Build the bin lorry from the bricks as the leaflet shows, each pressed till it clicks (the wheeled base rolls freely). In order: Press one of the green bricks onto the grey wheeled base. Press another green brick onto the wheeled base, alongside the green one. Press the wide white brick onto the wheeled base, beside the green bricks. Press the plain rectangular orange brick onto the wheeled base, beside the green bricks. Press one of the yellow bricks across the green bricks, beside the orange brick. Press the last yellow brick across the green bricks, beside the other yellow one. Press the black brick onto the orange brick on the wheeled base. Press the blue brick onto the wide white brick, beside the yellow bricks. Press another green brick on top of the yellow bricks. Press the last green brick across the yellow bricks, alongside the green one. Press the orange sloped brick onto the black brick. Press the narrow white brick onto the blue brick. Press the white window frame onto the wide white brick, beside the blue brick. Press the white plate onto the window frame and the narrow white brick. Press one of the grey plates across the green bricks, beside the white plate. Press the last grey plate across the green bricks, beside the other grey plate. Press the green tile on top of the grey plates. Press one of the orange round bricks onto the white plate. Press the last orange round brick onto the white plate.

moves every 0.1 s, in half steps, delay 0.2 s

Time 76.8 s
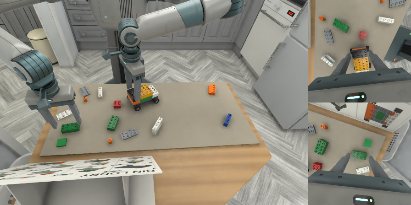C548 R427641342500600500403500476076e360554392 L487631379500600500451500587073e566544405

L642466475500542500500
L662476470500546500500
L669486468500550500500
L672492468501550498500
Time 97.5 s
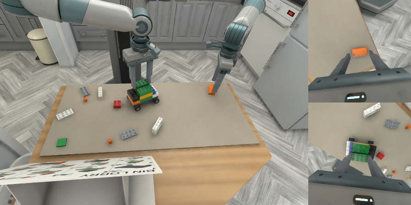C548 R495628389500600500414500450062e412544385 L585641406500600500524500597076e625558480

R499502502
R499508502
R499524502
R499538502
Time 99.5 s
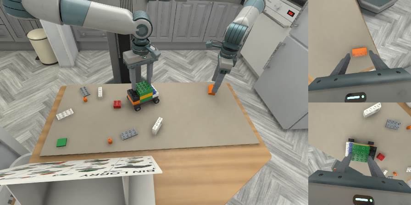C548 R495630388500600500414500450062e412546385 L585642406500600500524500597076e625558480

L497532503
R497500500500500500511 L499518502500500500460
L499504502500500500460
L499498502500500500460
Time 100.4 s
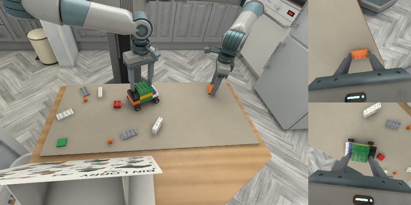C548 R495630388500600500414500450073e412546385 L585648406500600500524500597062e625559478

R443422466500496500503 L434394482500486500500e489460460
R406432441500494500500 L398390473500478500500
R377448420500492500500e382478504 L371398464500472500500
R357466406500490500500e370492507 L351416461501468498500
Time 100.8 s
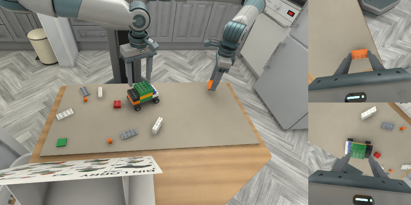C548 R492621386500600500414500449076e408540386 L581637404500600500520500598062e624557476

R350478402500490500500e369502511 L341432457500466500500
R347488403500490500500e375506517 L335448458502464501500
R347494403500492500500e383512520 L334458457499464502500
R347498400500492500500 L332468455499464502500
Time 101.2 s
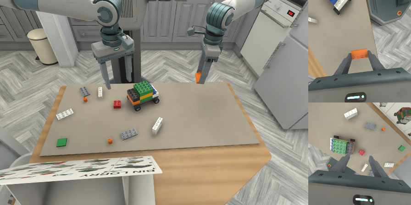C548 R471614372500600500417500445076e387538387 L559622398501600500504500600062e617547458

R348502401499494502500 L331476454499464502500
R351506404499494502500 L328484454499462502500e380468368
R359508410 L328492454499462502500e370472375
R376506421499496502500 L331500454499462502500e362478384
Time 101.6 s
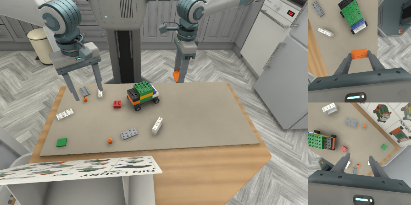C548 R446614355501600501419501441076e368540390 L532617390501600500483500599062e602539436

R396504435 L335508455499464502500e359488394
R423502452 L353518462499468502500
R447502467 L375526467499472502500
R471500482 L411538476499480502500
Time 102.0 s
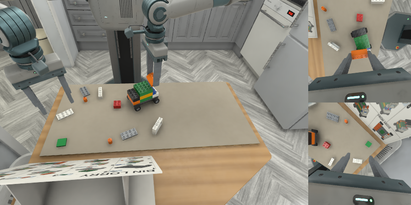C548 R425615342500600501421501439076e358543394 L504616383501600501462500593062e580534416

L445548486497488503500
L474550494
L490542500499498502500
L499528502
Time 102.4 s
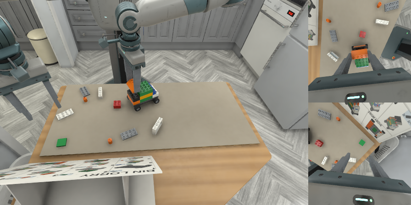C548 R418616337500600500421500439076e355544395 L487622378501600501450500587062e564537406

hold
hold
L502500501
L502500501
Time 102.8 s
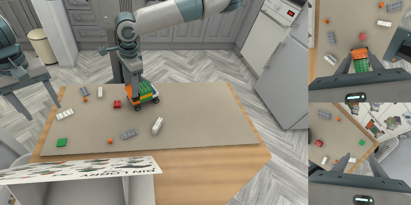C548 R418616337500600500421500439076e355544395 L485628378500600500450500586062e563540405

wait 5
R503498503 L502498504
hold
hold
hold
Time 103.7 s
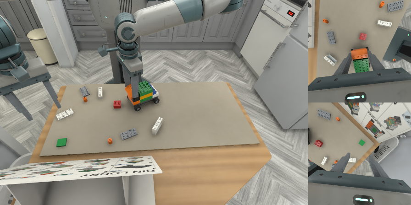C548 R418616337500600500421500439076e355544395 L485628378500600500450500586062e563541405

L502500501
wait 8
L503498505
L508500506
L511500509
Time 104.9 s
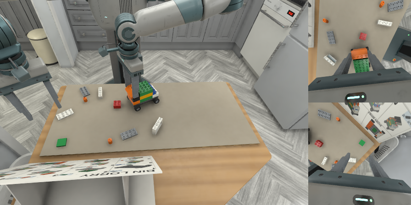C548 R418616337500600500421500439076e356544395 L486628378500600500450500586062e563541405

L511500509
L509500508
hold
L503502503
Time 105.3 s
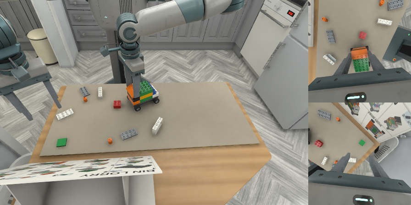C548 R418616337500600500421500439076e356544395 L487629379500600500450500587062e565541406

L500508503
L500524503
L500538503e495520493
L500540503
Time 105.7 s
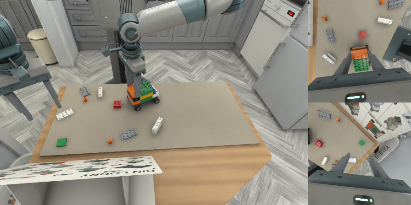C548 R418616337500600500421500439076e356544395 L487629379500600500450500586062e565541406

L503534503
L503516503
L505502504
L505500504
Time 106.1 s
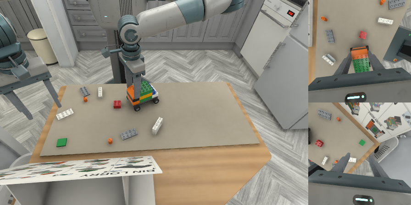C548 R418615337500600500421500439076e356544395 L487630379500600500450500586062e565541405

hold
L502498504
hold
hold
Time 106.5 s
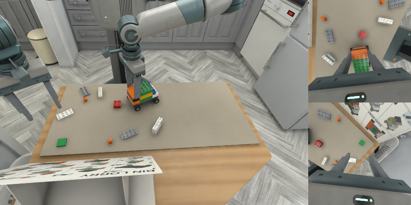C548 R418616337500600500421500439076e356544395 L487630379500600500450500586062e565541406

hold
hold
L500498503500500500511
hold
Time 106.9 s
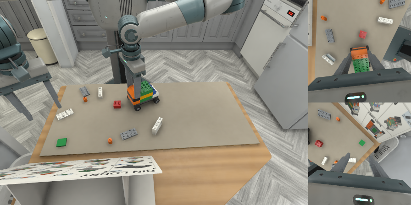C548 R418616337500600500421500439076e356544395 L487630379500600500450500586062e565541406

hold
hold
L500488500
L500468500
L492450504500502500500
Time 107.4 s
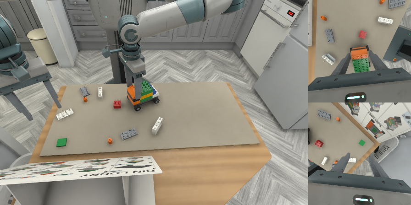C548 R418616337500600500421500439076e356544395 L487630379500600500450500586073e565541406

L475442511500504500500
L444448521500512500500
L406464536500520500500
L372486545500528500503e394488462
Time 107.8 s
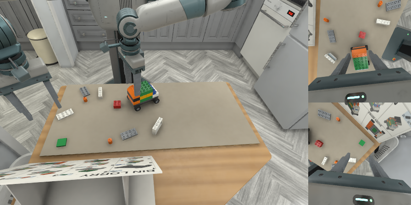C548 R418616337500600500421500439076e356544395 L486624379500600500450500587073e565538406

L353512553500532500500e368502456
L356540553500532500500
L370564548500530500500
L397580540499524502500
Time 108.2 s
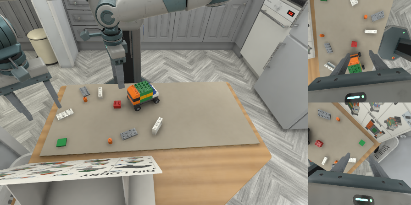C548 R418616337500600500421500439076e356544395 L469621385500600500462500593076e550535401

L427586528500516503500
L459578518500510503500
L481562510
L493540505
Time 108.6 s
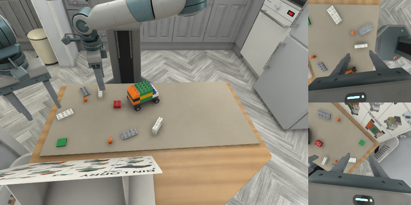C548 R418616337500600500421500439076e356544395 L450632392501600500476500597076e531542396

L497522503
hold
hold
hold
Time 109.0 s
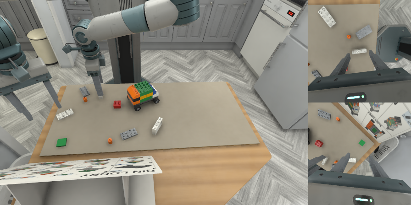C548 R418616337500600500421500439076e356544395 L447641393500600500479500598076e528548395

hold
L502506501
L502516501
L502530501
L502538501
